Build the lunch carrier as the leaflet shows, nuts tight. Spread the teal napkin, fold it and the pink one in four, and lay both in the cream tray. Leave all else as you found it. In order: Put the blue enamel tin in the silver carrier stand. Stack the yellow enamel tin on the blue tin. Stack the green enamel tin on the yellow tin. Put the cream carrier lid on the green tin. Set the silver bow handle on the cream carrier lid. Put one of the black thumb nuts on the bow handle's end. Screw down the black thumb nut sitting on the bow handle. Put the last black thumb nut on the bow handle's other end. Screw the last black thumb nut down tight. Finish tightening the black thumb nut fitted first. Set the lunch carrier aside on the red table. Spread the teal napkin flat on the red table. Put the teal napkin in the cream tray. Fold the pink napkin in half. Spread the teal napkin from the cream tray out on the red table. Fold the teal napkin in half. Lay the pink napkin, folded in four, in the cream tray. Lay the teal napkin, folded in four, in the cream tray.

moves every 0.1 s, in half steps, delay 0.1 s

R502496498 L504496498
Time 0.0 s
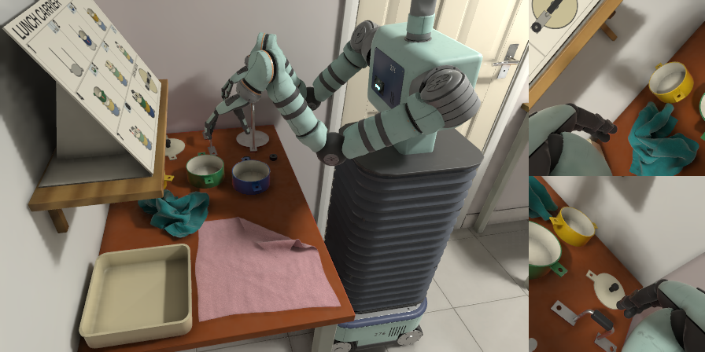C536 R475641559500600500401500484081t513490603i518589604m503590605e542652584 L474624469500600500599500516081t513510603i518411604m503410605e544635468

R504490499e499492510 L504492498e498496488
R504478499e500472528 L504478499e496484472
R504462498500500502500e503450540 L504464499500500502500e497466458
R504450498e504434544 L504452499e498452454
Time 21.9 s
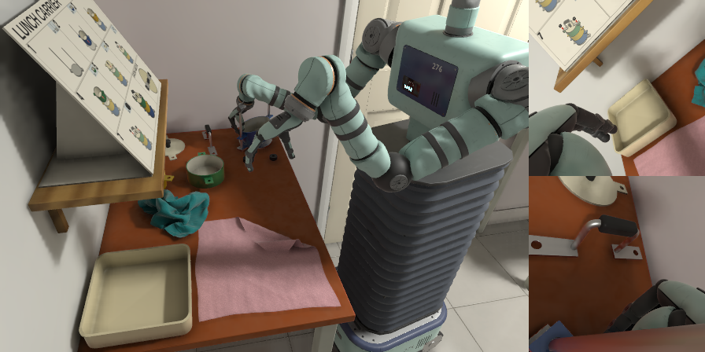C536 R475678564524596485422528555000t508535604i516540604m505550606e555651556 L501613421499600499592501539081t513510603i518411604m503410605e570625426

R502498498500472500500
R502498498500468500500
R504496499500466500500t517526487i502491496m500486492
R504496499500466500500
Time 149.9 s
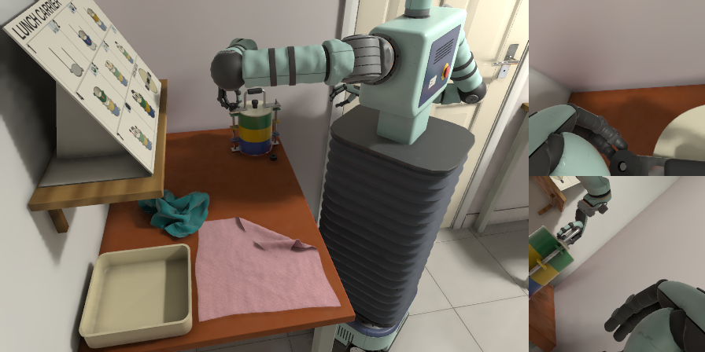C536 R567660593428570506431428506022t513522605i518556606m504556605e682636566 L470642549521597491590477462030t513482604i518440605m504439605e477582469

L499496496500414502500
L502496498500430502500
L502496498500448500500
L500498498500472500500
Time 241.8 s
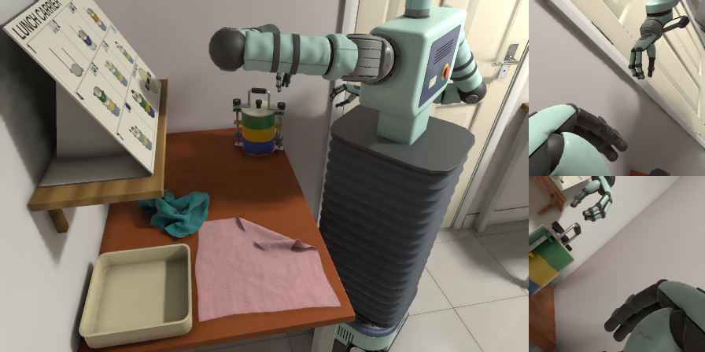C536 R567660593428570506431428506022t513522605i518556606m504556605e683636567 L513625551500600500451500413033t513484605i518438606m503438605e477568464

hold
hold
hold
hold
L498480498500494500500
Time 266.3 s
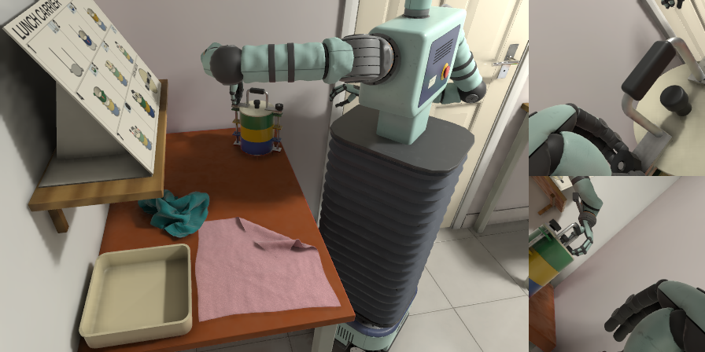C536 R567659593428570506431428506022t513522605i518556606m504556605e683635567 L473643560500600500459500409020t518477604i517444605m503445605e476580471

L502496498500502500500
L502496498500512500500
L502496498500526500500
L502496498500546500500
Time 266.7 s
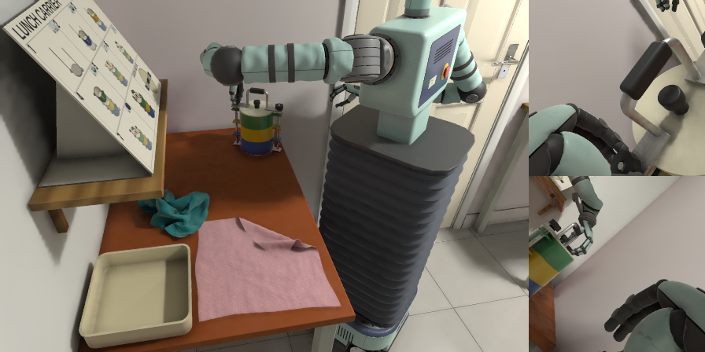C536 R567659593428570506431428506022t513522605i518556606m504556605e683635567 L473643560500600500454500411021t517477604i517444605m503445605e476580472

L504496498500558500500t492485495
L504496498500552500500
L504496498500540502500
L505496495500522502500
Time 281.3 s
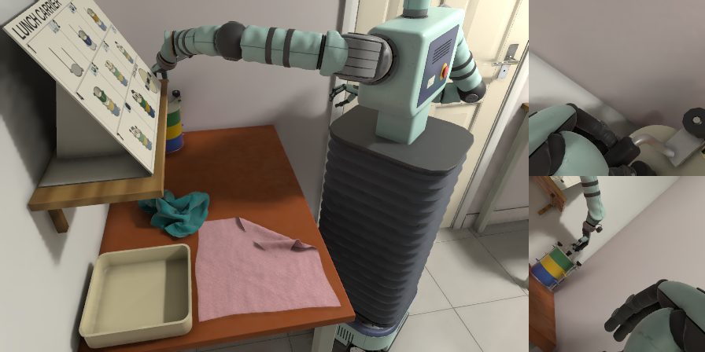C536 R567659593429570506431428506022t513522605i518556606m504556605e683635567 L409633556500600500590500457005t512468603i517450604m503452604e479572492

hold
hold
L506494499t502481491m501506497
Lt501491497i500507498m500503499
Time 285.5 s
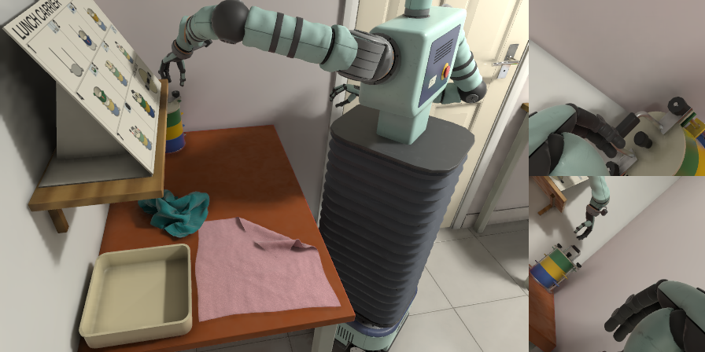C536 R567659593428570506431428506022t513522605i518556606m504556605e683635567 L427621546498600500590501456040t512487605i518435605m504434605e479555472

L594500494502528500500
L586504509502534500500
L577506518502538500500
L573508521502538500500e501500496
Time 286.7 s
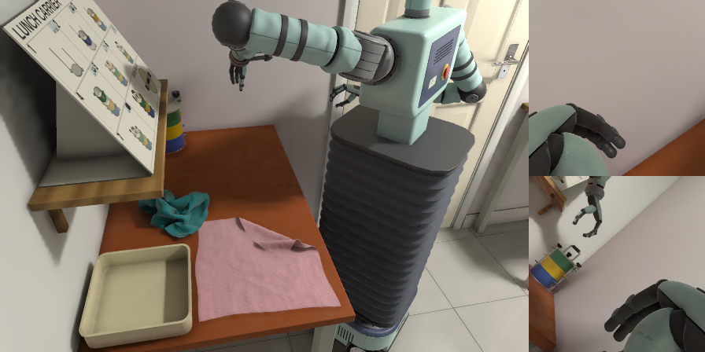C536 R567660593428570506431428506022t513522605i518556606m504556605e683635567 L477626554497600507535507407040t512487605i518435605m504434605e480554462

L563506518502532500500e497500523
L548504512502524500500e499496520
L531500508502516500500
L514498502
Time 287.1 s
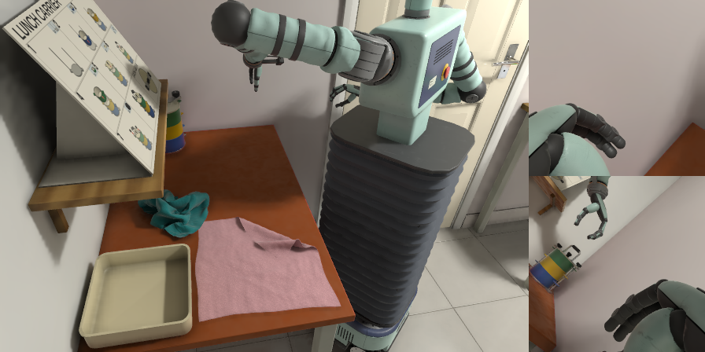C536 R567660593428570506431428506022t513522605i518556606m504556605e683635567 L490628558499600509513509401040t512487605i518435605m504434605e480555466

L506498499500502500500
hold
hold
hold
B500502505
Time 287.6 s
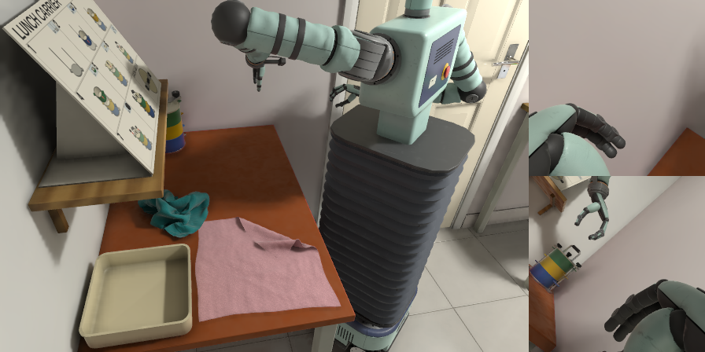C536 R567660593428570506431428506022t513522605i518556606m504556605e683635567 L492628559499600509509509401040t512487605i518435605m504434605e479555467

B499505515
B498509526
B498513536
B498516546
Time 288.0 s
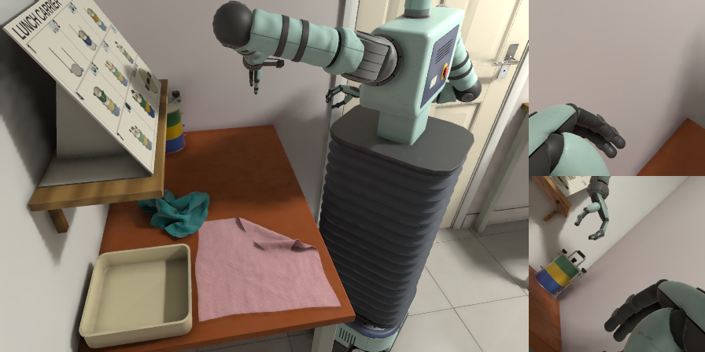C536 R562660589428569501431428503022t513522605i518556606m504556605e679635569 L489628551498600509515509402040t512487605i518435605m504434605e481555460

B497518554
B496521562
B495523568
B495525573
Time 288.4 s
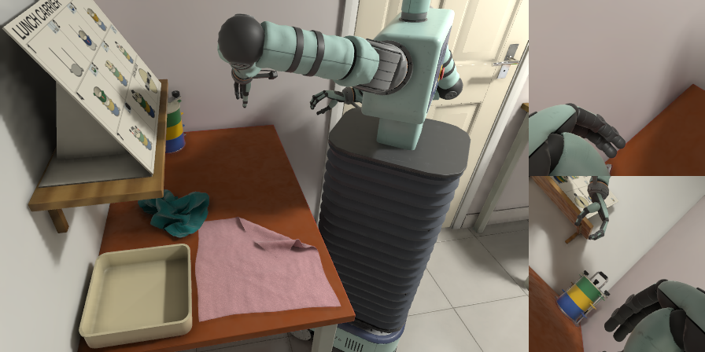C536 R544660574429570489431428490022t513522605i518556606m504556605e665635574 L479628523497600509532509406040t512487605i518435605m504434605e487555434

B495526576
B495526578
B495526578
B495526577
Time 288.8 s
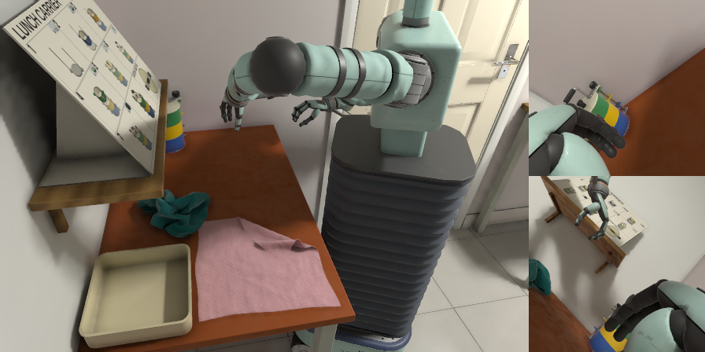C536 R526659548433570473435428474022t513522605i518556606m504556605e644635577 L475628484495600508553510416040t512487605i518435605m504434605e502555400

B495525574
B495524570
B496522564
B496520557
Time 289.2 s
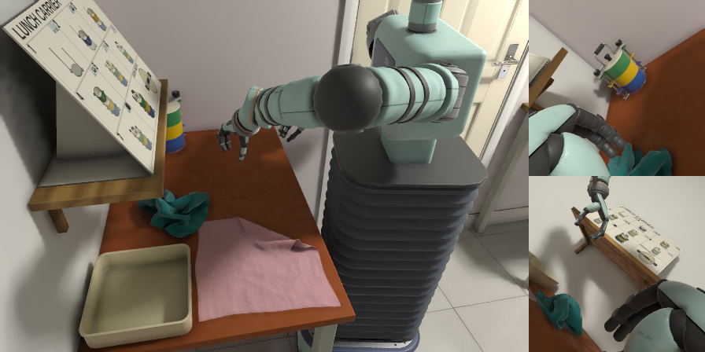C536 R515659522441570459443428461022t513522605i518556606m504556605e623635576 L479628447493600507570510429040t512487605i518435605m504434605e525555371

B497517549
B498513540
B498510530
B499507519
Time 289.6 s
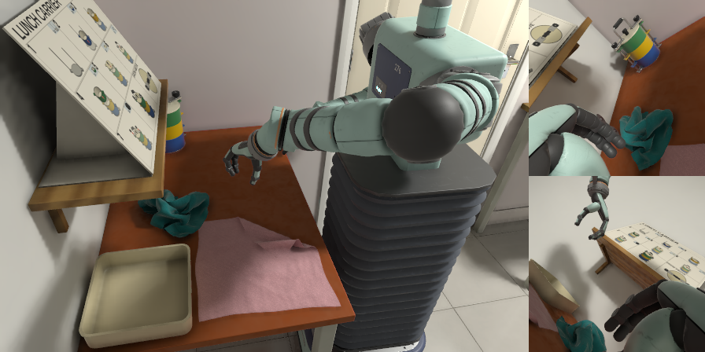C536 R511659503447570451449428453022t513522605i518556606m504556605e609635572 L486628425492600506579510440040t512487605i518435605m504434605e544555355

B500503509
hold
hold
hold
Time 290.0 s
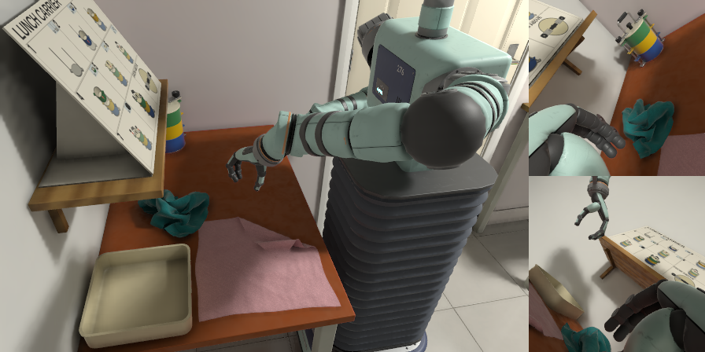C536 R511659500449570450450428452022t513522605i518556606m504556605e606635571 L488628421492600506581510442040t512487605i518435605m504434605e549555351

hold
hold
hold
R499496496500498500500
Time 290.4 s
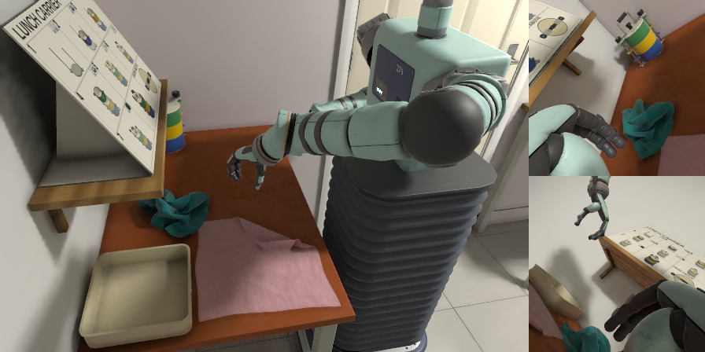C536 R511660501449570450450428452022t513522605i518556606m504556605e606635571 L488628422492600505581509442040t512487605i518435605m504434605e549555352

R494492487498492498500e480508501
R486488470496482497500e460518501
R478482454495470495500e432524503
R473476445497462492500e405526502
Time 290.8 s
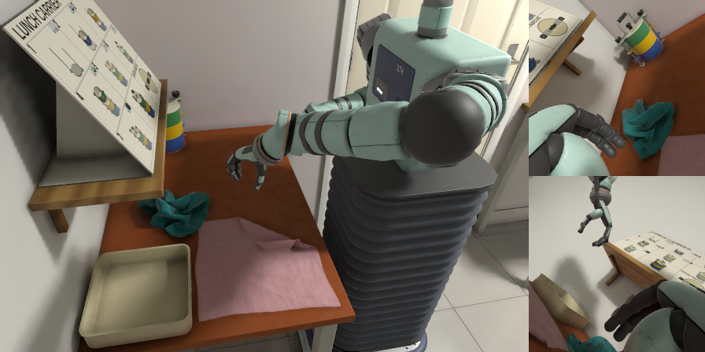C536 R509658496455569444453428449022t513522605i518556606m504556605e601637571 L488628422492600505581510442040t512487605i518435605m504434605e549555352

R466474440502458488500e385524501
R460472443512456484500e365516497
R453468450522460481500e352502493
R445464461532468480500e345488485
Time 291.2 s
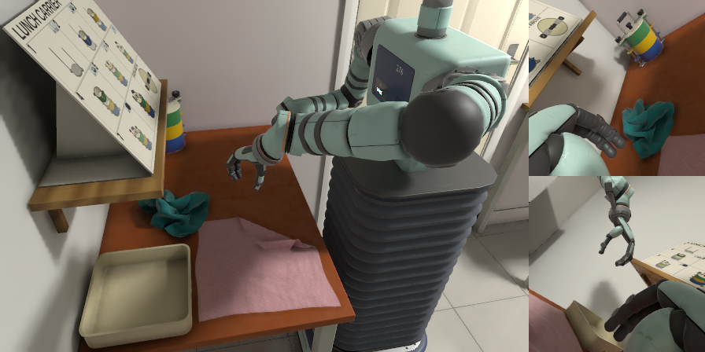C536 R501653482482576437465436432022t513522605i518556606m504556605e577642570 L487628422492600505581509442040t512487605i518435605m504434605e549555352

R434458476540478481500e346472481
R426450487544490484500e354456476
R421440498545504490500e366444475
R424432506542514495500e384438474
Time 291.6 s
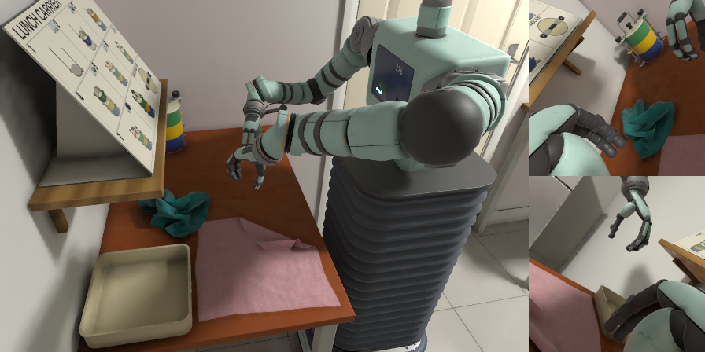C536 R486645478500593462469464412022t513522605i518556606m504556605e544637566 L487628421492600505581509442040t512487605i518435605m504434605e549554351

R431430509536520499500e404438476
R441434512531522502500e427444477
R457446510521518503500e447456483
R475462507513512504500e468470488
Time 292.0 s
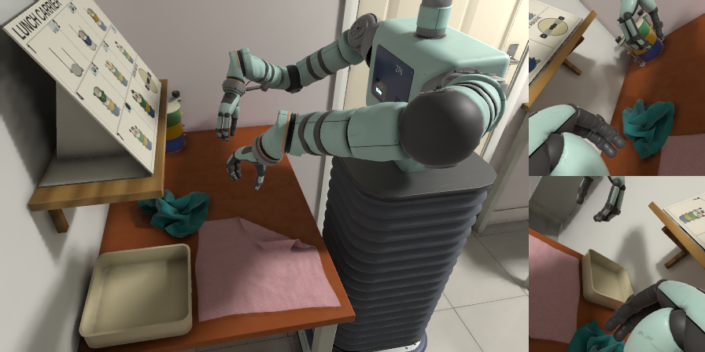C536 R473633481498599485457486411022t513522605i518556606m504556605e522623561 L487628421492600505581509442040t512487605i518435605m504434605e549554351

R491480505506506503500
R498492502
hold
hold
hold
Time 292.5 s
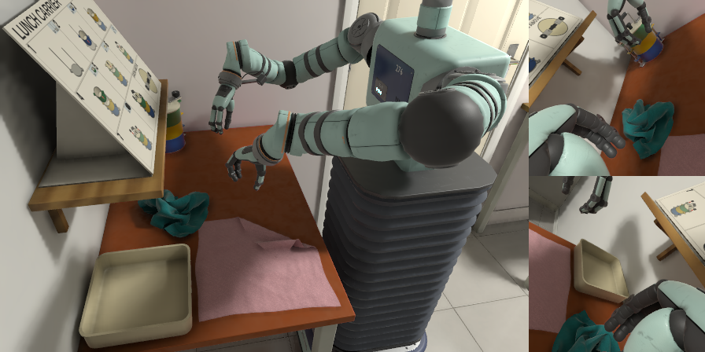C536 R469628482495600491453490412022t513522605i518556606m504556605e518619559 L488628421492600505581510442040t512487605i518435605m504434605e549554351

R502506500e495494511 L502506500e498518496
R502520500e489494524 L502520500e497542490
R502534500e485504526 L502534502e496560488
R502544500500500498500e485514524 L500542502e495568489
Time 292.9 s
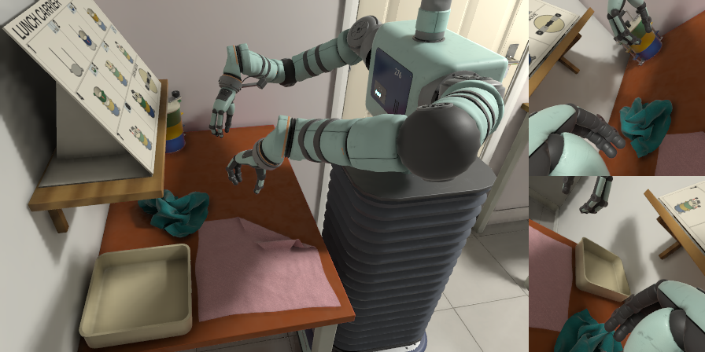C536 R469632482495600492453490412022t513522605i518556606m504556605e517618562 L488631421492600505581509442040t512487605i518435605m504434605e549559350

R500550500e487520522 L500550500500500500500e494574487
R502550500e488524518 L502552500e495574489
R502542500e488526514 L502544500e495564491
R502536502e487526512 L502538500500500500500e493558491
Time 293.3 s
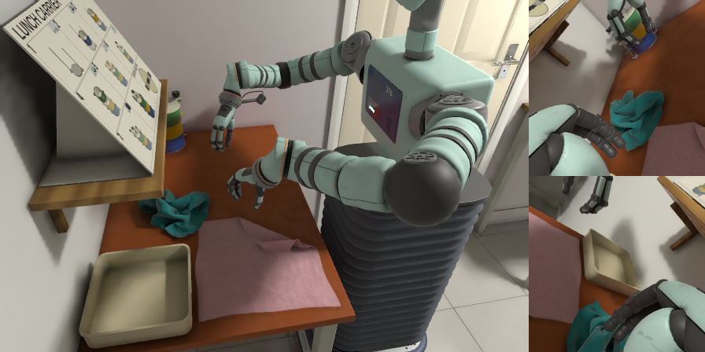C536 R468643482496600492452491413022t513522605i518556606m504556605e514623567 L487643421493600505581509442040t512487605i518435605m504434605e548575348

R502536502e487526512 L504536499e493556491
R502538502e487528510 L504536501e493556491
R502538500e487528510 L502540502e491558493
R502536500e485528508 L500538500e491556493
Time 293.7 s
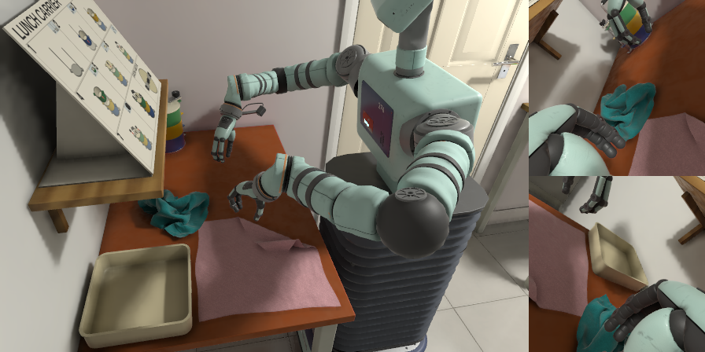C536 R468652482496600491453491413022t513522605i518556606m504556605e512629570 L487652421493600505581509442040t512487605i518435605m504434605e547587345

R504536499e485528508 L502538500e493558491
R502536500e485526510 L504536501e493560491
R502534500e485522510 L504532501e493558491
R504526501e483518510 L502526500e493554491
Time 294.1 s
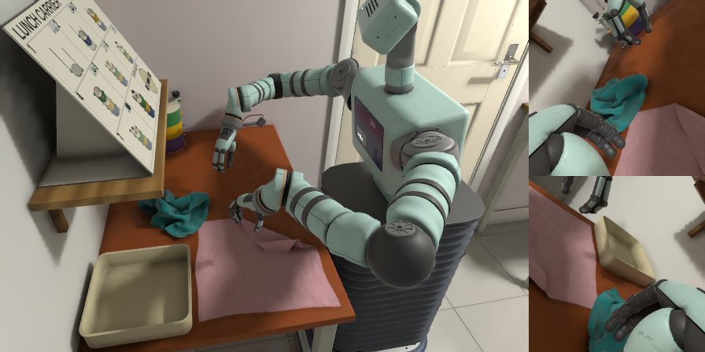C536 R468661482496600492453491412022t513522605i518556606m504556605e509634572 L487661422493600505581509442040t512487605i518435605m504434605e545600343

R504516501e481512510 L502518500e495548491
Re487498508 L502504502500500502500e497532494
R502496500 L504496501e500514498
R504494499500500502500
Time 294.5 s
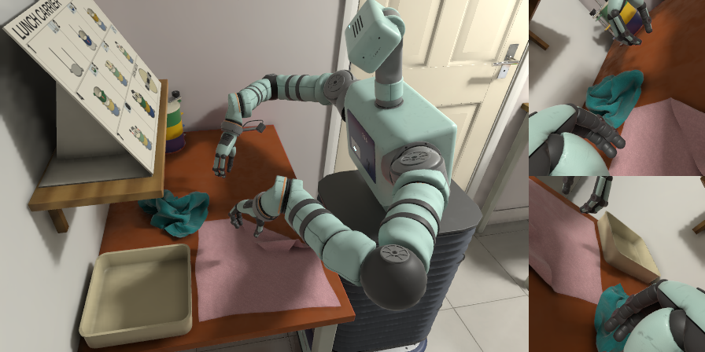C536 R468665482496600492453491413022t513522605i518556606m504556605e505636574 L487664422492600505581510442040t512487605i518435605m504434605e545610341

hold
hold
R500500500
R501500496500496502500
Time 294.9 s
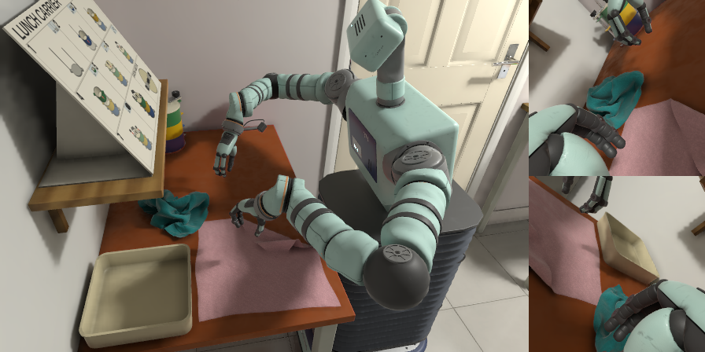C536 R469664482495600492453490413022t513522605i518556606m504556605e505636574 L488664422492600505581510442040t512487605i518435605m504434605e545610341

R507498477503486506500e487522475
R512496452508472513500e475546447
R516494433513458521500e468564421
R520490423513450527500e469570403
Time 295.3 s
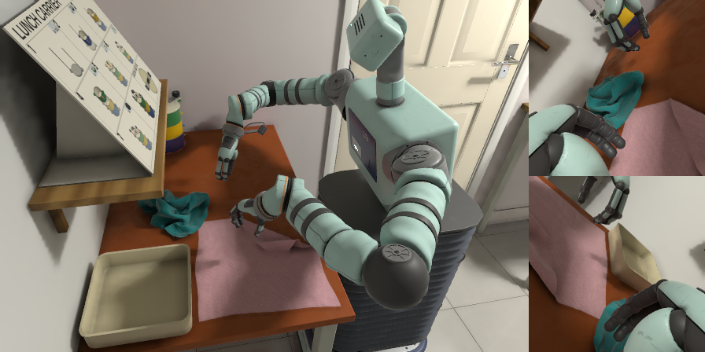C536 R470664475489599494467491406022t513522605i518556606m504556605e503640569 L488664422492600505581510442040t512487605i518435605m504434605e545610341

R524484420512448529500e477568396
R521482431509454525500e486554405
R518486451504468518500e493536430
R511490476501484510500e499520462
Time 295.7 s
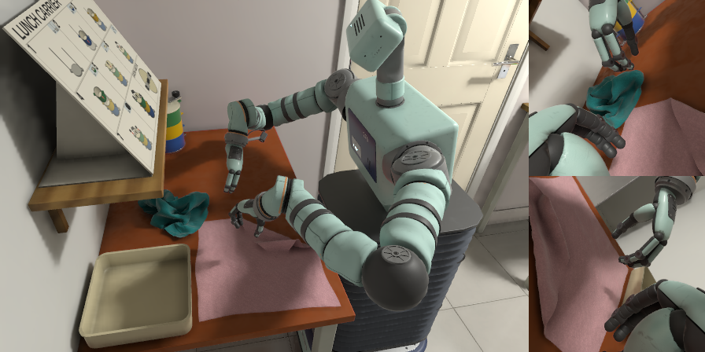C536 R474661459472596495504496400022t513522605i518556606m504556605e498654548 L488665421492600506581510442040t512487605i518435605m504434605e545610341

hold
hold
R502500502500500500500
R502498502
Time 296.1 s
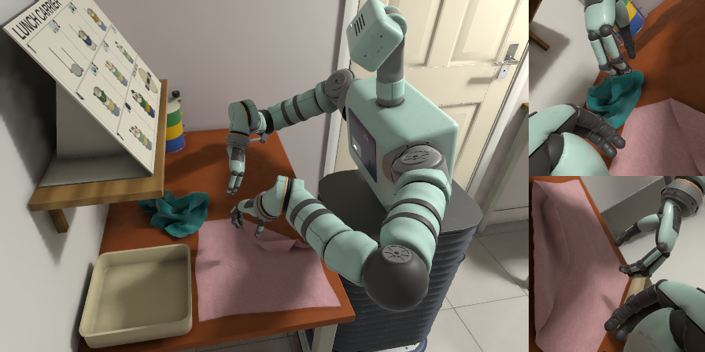C536 R475661457470595494508497400022t513522605i518556606m504556605e498656543 L488665421492600505581510442040t512487605i518435605m504434605e545610341

R495500505t500496500i500505500m500505500 L495498505
R479504511t500491500i500509500m500510500 L479502511498500502500
R460510519m500509500 L460506521497500504500
R439516528 L442510532495500509500
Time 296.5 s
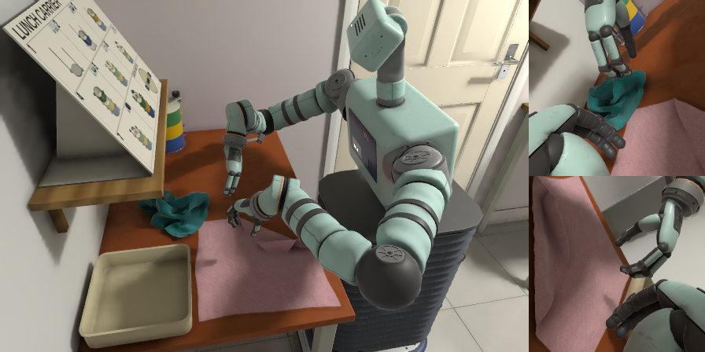C536 R471662458470595494509497400032t513517605i518562606m504562605e498656544 L484665423491599505581510442040t512487605i518435605m504434605e543611342

R426520536e506508503 L426512538495498511500
R418522539i500501500e504508499 L418514541495498511500
R416522539e499502494 L415514541493500511500
R414522539 L415514541493500511500
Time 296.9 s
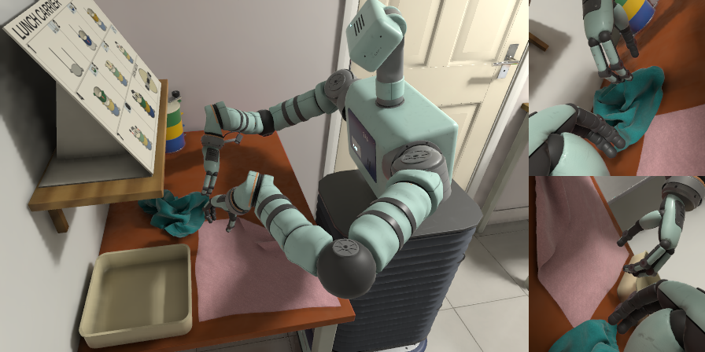C536 R454667466470595494509497400040t513513605i518565606m504566605e499657545 L467669430485599501580513442040t512487605i518435605m504434605e530616351

R418522537 L418514541496498513500
R424520534 L424514538496498513500
R435514528 L437510530495500511500
R454508520 L454506520
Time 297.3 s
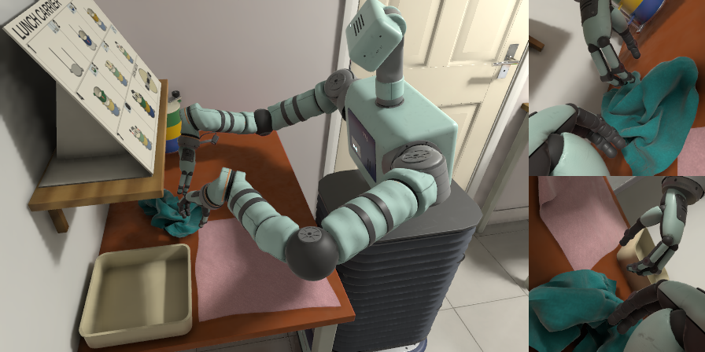C536 R436672473470595494509496400040t513513605i518565606m504566605e497655543 L449673438478597496580516442040t512487605i518435605m504434605e519622363

R475504511 L473502511499500504500
hold
hold
hold
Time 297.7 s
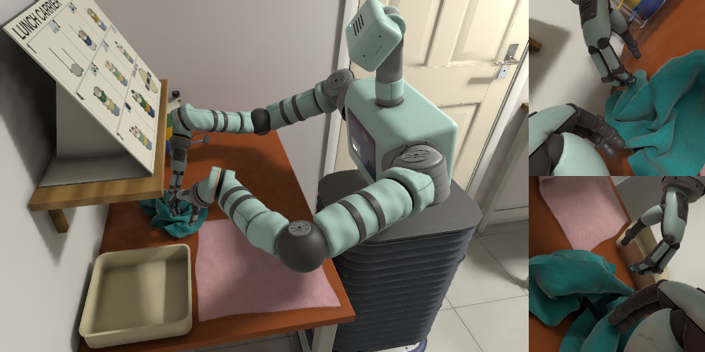C536 R431673475470595494509497400040t513513605i518565606m504566605e496654541 L444673441476597495579517441040t512487605i518435605m504434605e515624369

R502498500 L502498502
hold
L502498500
Re502510484
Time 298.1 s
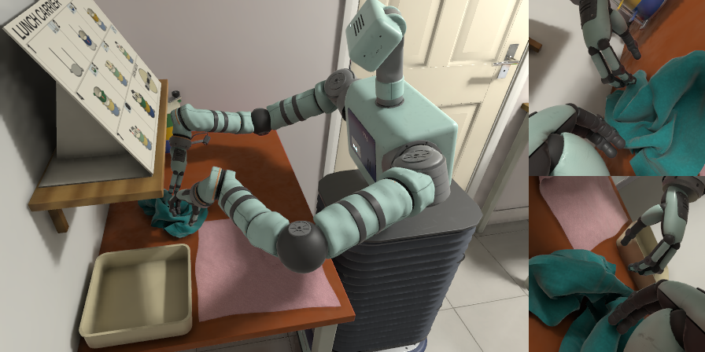C536 R431674475470595494508497400040t513513605i518565606m504566605e496654541 L444674441475597495579517441040t512487605i518435605m504434605e515624369

Re506522469
R502496500e507526461
Re506518465
hold
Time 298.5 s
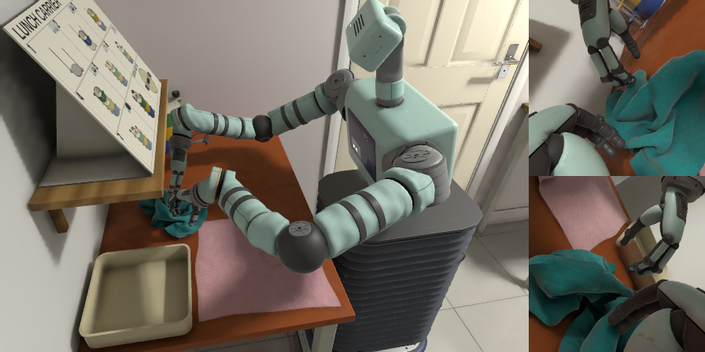C536 R431673475470595494509496400040t513513605i518565606m504566605e497658536 L444674441475597495579517441040t512487605i518435605m504434605e515624369

hold
hold
R500504500501500494500 L498504500501498496500
R496512499502498488500 L492512499503494490500
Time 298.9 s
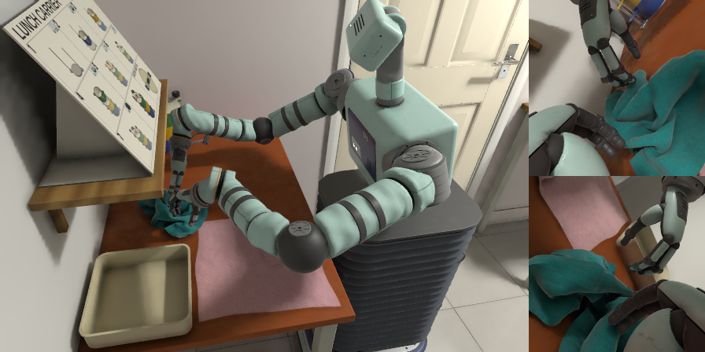C536 R431674475470595494508497400040t513513605i518565606m504566605e498659534 L444674441476597495579517441040t512487605i518435605m504434605e515624369

R490522499505496479500 L487522496504492483500
R486528500507496473500 L483528494505492479500
R490528497506496471500 L485528496505494477500
R496526499505498473500 L492526497505494479500
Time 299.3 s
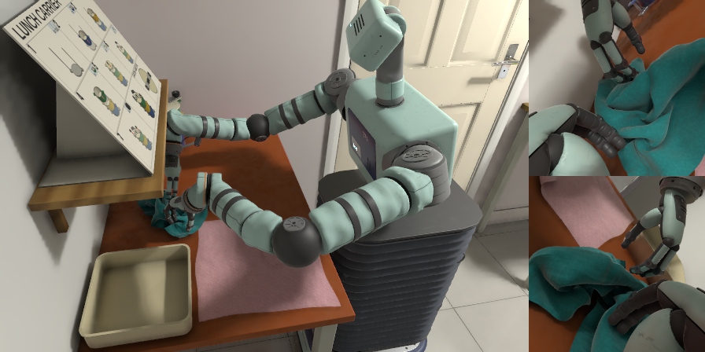C536 R428680475488599498511499401040t513513605i518565606m504566605e494653530 L440680440490599498584507446040t512487605i518435605m504434605e513625372

R500522500504500483500 L498524500504496485500
R504520499503500492500 L502522500501500492500
R504516499501500496500 L502518500
R504512501 L502514500
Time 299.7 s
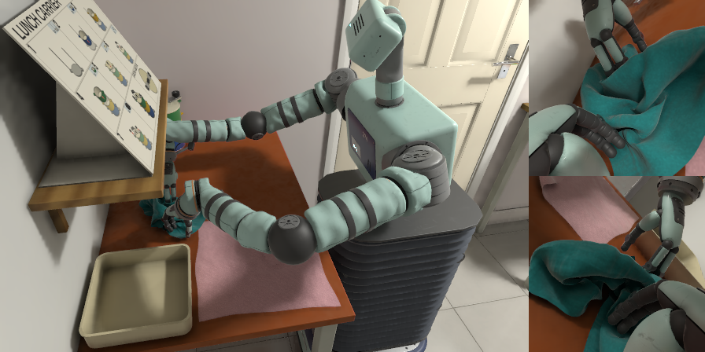C536 R428686475500600500512500401040t513513605i518565606m504566605e491648523 L440686440500600500585500448040t512487605i518435605m504434605e512627376

R504506501 L502506500500500500500
R502506502
L502504500
hold
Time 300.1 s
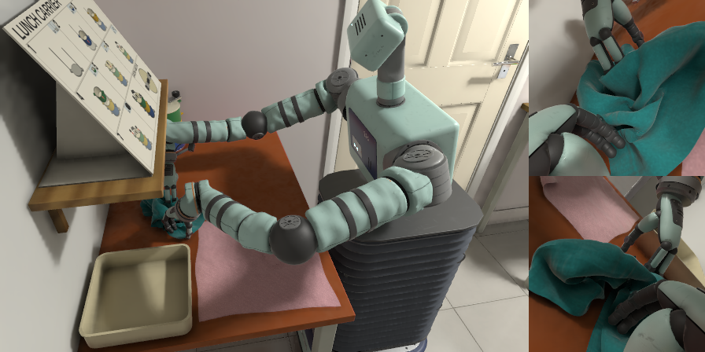C536 R428686475500600499512499401040t513513605i518565605m504565605e491647523 L440686440500600500585500448039t512486604i518435605m504435605e511628377

Lt501501500m500499501
hold
Rt500504500i500497500m500497501 Lt501498500i500503501m500503501
R502504502t500506500i500495500m500496501 Lt500496500i500505500m500504500
R502502502m500495500 Lt500495500m500505500
Rt500505500i500495500m500495500 Li500506500m500505500
Rt500505500i500495500m500495500 Lt500496500i500505500m500505500
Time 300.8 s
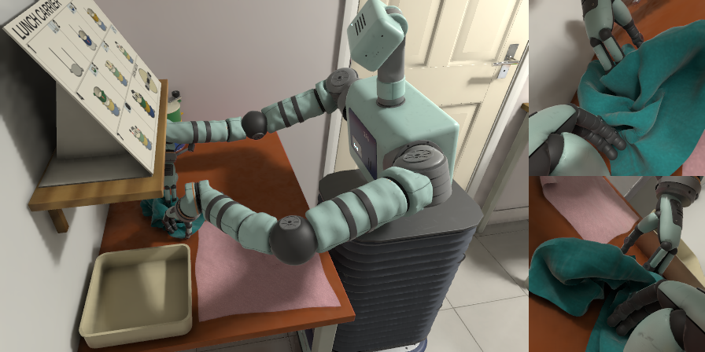C536 R428686475500600499512499401032t513517605i518562605m504562605e491647523 L440686440499600500585501448035t513485604i518437605m504438605e512628377

Ri500495500m500496500 Lt500495500i500505500m500504500
Rt500505500i500495500m500496500 Li500505500m500505500
Rt500505500i500495500m500496500 Lt500495500i500505500m500504500
Rt500505500i500494500m500496501 Lt500495500i500505500m500504500
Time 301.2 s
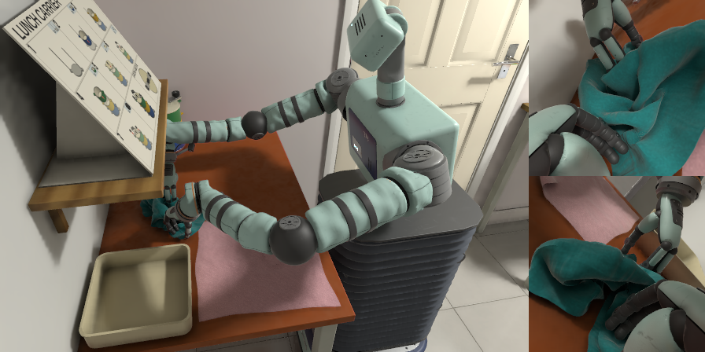C536 R428686475500600500511500401024t513522605i518558605m504558605e491647523 L440686440500600500585500448027t513482605i518442605m504443605e511628377

Rt500505500i500495500m500496501 Lt500494500i500505500m500504500
Rt500505500i500494500m500495500 Lt500494500i500505500m500504500
Rt500506500i500494500m500495500 Lt500494500i500505500m500504500
Rt500506500i500494500m500495500 Lt500493499i500505500m500505500
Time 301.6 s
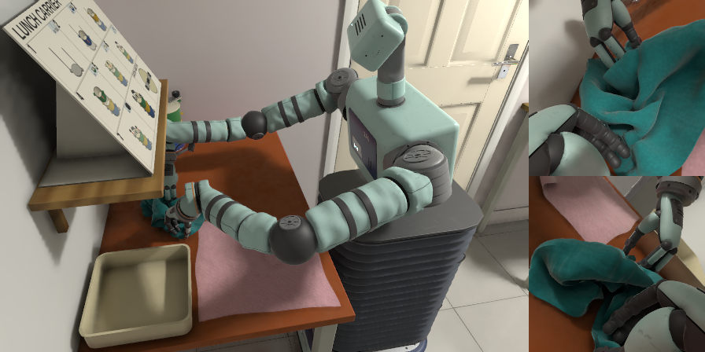C536 R428686475500600500511500401013t513527605i518552606m504553605e491647523 L440686440500600500585500448018t513479605i518448605m504448605e511628377

Rt500506500i500493500m500495500 Lt500493499i500506500m500505500
Rt500508499i500495499m500495500 Lt500493499i500506500m500505500
Rt500509499i500498499m500495500 Lt500495500i500506500m500505500
Rt501509499m500494500 Lt500496500i500506499m500505500
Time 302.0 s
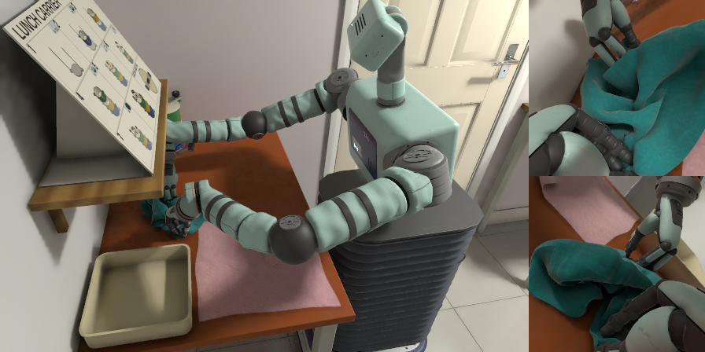C536 R428686475500600500511500401005t512530606i518548607m504548606e490647523 L440686440500600500585500448006t513472604i518454606m504454605e511628377

Rt501504499m500494500 Lt500496500i500506498m500505500
Rt501507498i500497499m500499499 Lt500494500m500505500
Rt502511496i500494498m500498498 Lt500499500m500505500
Lt500494498m500501499
